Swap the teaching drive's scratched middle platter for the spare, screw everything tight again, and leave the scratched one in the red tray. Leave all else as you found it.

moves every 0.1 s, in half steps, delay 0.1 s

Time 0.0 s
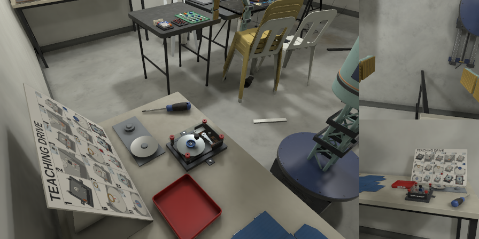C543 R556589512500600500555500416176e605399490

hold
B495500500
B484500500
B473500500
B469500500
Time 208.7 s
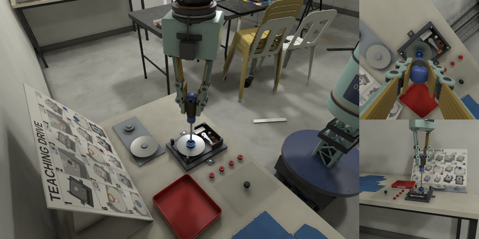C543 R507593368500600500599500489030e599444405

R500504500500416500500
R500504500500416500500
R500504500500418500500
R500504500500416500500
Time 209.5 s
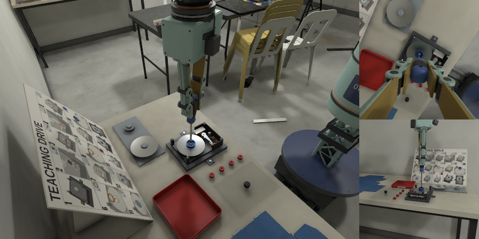C543 R507593368499600500538500593030e599444405

R500504500500416500500
R500504500500416500500
R500504498500432500500
R500504500500464500500
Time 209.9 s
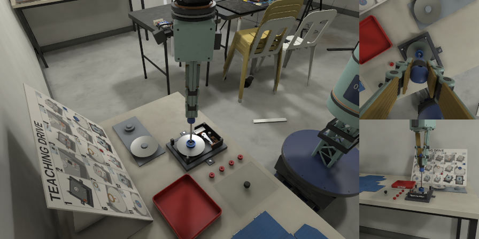C543 R507593368500600500486500599030e599444405

hold
hold
hold
R500492498
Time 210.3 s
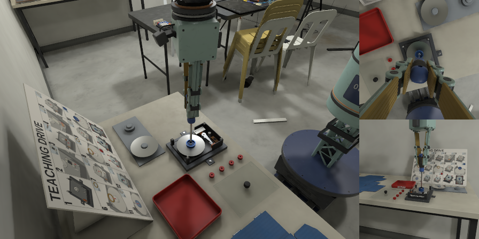C543 R507593368500600500485500599030e599444405

R500484500500504500500
R500484500500534500500
R500494500500566500500
R500500500500580500500
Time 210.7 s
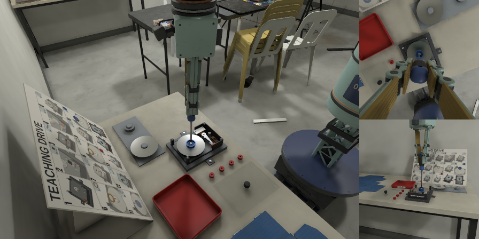C543 R507591368500600500509500600030e600443405

R500500500500580500500
R500500502500580500500
R500500502500582500500
R500498500500582500500
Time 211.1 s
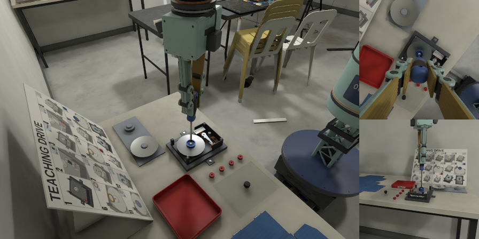C543 R507591369500600500570500572030e600443405

R500498500500582500500
R500500500500582500500
R500500500500582500500
R500500500500582500500
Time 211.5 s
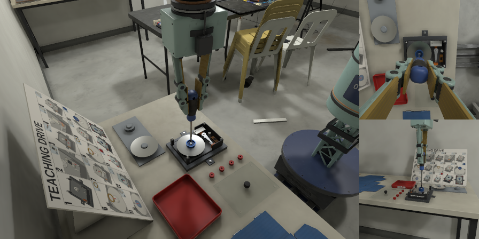C543 R507591368500600500597500526030e600443405

R500500500500582500500
R502500500498582500500
R502500500498580500500
R500500502500582500500
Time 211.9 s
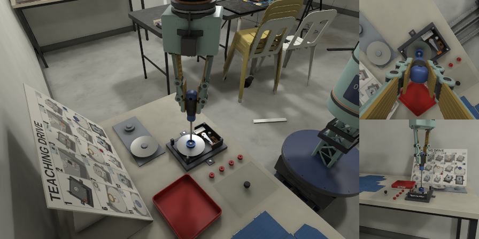C543 R508591369500600500591500459030e600443405

R500500500500582500500
R500500500500582500500
R502500500500582500500
R500500500500582500500
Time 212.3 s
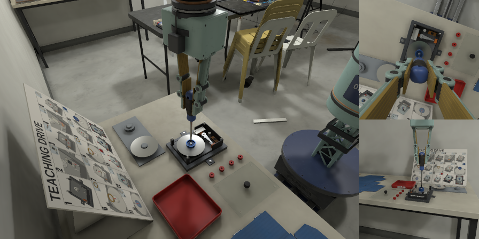C543 R508591369500600500557500418030e600443405

R500500500500582500500
R500498498500582500500
R500500498500582500500
R500500500500582500500
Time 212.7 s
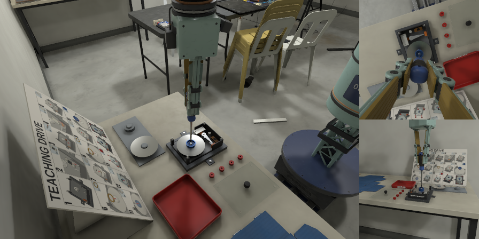C543 R508591368500600500492500400030e600443405

R500500500498582500500
R502500500498582500500
R500500500500582500500
R500500500500582500500
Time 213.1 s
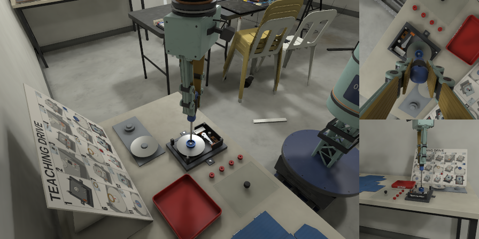C543 R508592368500600500442500418030e600443405

R500500498500582500500
R500500498500582500500
R500500500500582500500
R500502500500572500500
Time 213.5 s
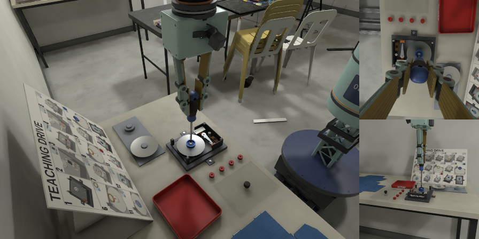C543 R508592368500600500406500466030e600443405

R500504500498540500500
R500508500500512500500
R500510500500502500500
R500510500500490500500
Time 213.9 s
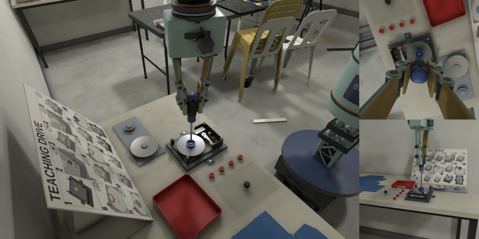C543 R508593368500600500401500484030e600444405

R500506500500460500500
R500504500500432500500
R500504500500418500500
R500504500500416500500
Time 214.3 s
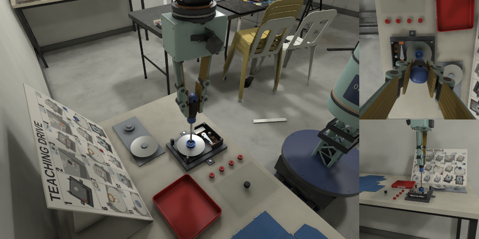C543 R508593368500600500421500439030e599444405

R500504500500416500500
R500504500500416500500
R500504500500416500500
R500504502500416500500
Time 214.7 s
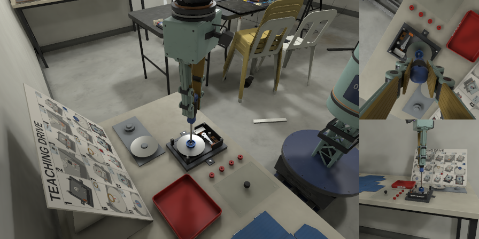C543 R508593368500600500463500407030e599444405

R500504500500416500500
R500504500500418500500
R500504500500416500500
R500504500500416500500
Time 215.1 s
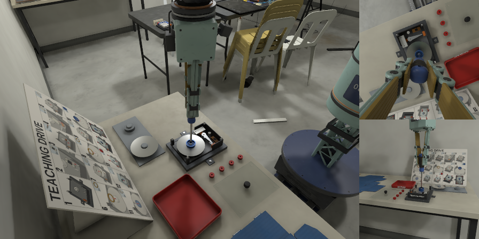C543 R508593368500600500531500405030e599444405

R500504500500416500500
R500504500500416500500
R500504500500416500500
R500504500498416500500
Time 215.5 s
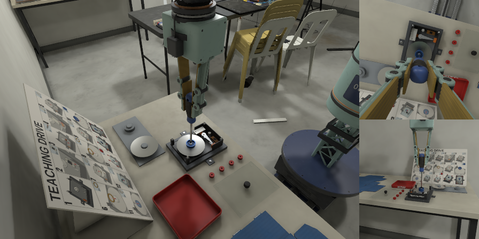C543 R508593369500600500580500440030e599444405

R500504500500418500500
R500504500500418500500
R500504500500416500500
R498504500500416500500
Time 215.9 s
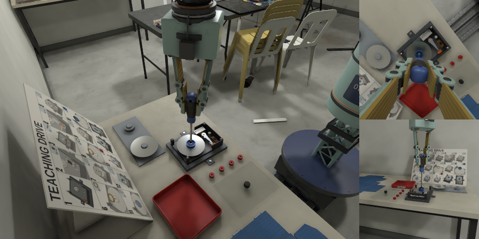C543 R507593369500600500600500496030e599444405

R498504500500416500500
R500504498500416500500
R500504500500416500500
R500504500500416500500
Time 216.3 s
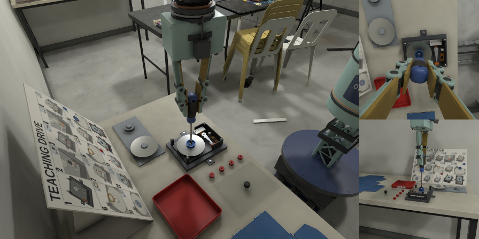C543 R507593368500600500588500548030e599444405

R500504500500416500500
R500504500500416500500
R500504498500418500500
R500504498500416500500
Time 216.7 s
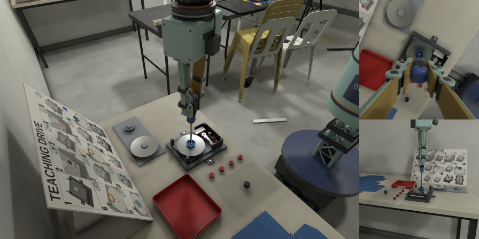C543 R507593368500600500545500589030e599444405

R500504500500416500500
R500504500500416500500
R500504500500432500500
R500504500500464500500
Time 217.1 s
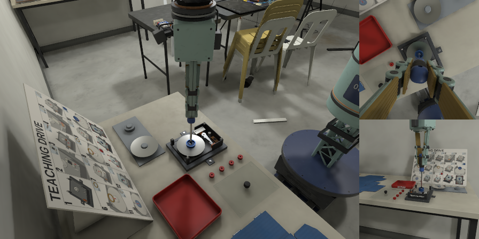C543 R507593368500600500489500599030e599444405

hold
hold
R500492500
R500484500500504500500
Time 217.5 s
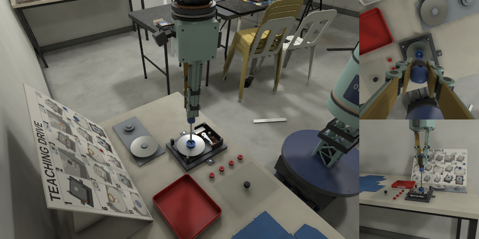C543 R507592368500600500485500599030e600444405

R500484500500534500500
R500494500500566500500
R500500500500580500500
R500500500500580500500
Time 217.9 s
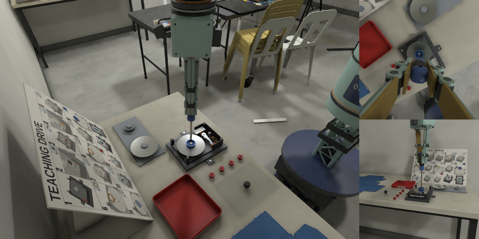C543 R507591368500600500524500597030e600443405

R500500500500580500500
R500500500498582500500
R500498502498582500500
R500498502500582500500
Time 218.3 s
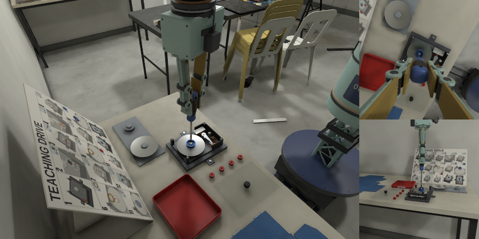C543 R507591368500600500575501566030e600443405

R500500500500582500500
R500502500500582500500
R502500500500582500500
R502500500500582500500
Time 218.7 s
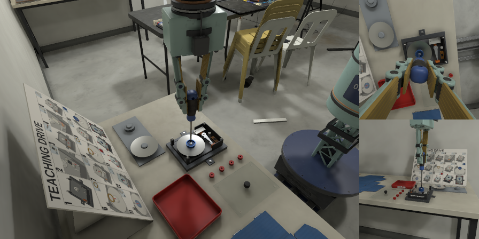C543 R507591368499600500600501503030e600443405

R500498500500582500500
R500500500500580498500
R500500500500582498500
R500500500500582500500
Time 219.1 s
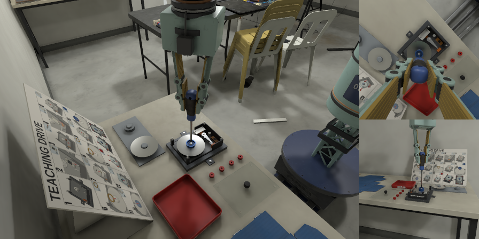C543 R507591368500600500588500452030e600443405

R500500500500582500500
R502500500500582500500
R500500500500582500500
R500498500500582500500
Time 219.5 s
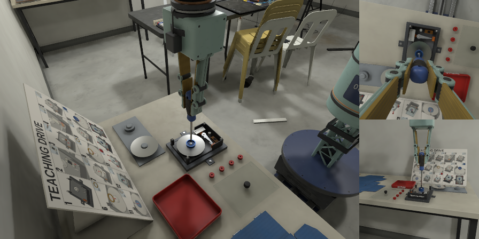C543 R508591369500600500537500407030e600443405

R500500500500582500500
R502502500500582500500
R502500500500582500500
R500498498500582500500
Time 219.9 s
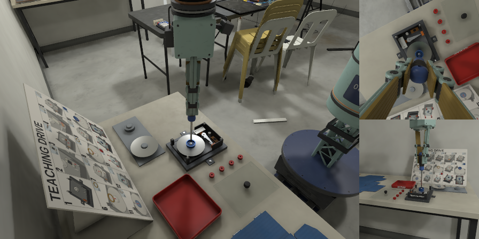C543 R508591368500600500477500403030e600443405

R500500498500582500500
R500500500500582500500
R500500500500582500500
R500500500500582500500
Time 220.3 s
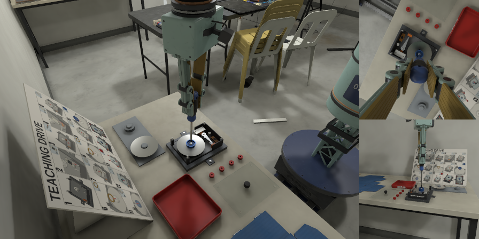C543 R508591368500600500431500428030e600443405

R500500500500582500500
R500500500500582500500
R500500500500572502500
R498506500500540502500
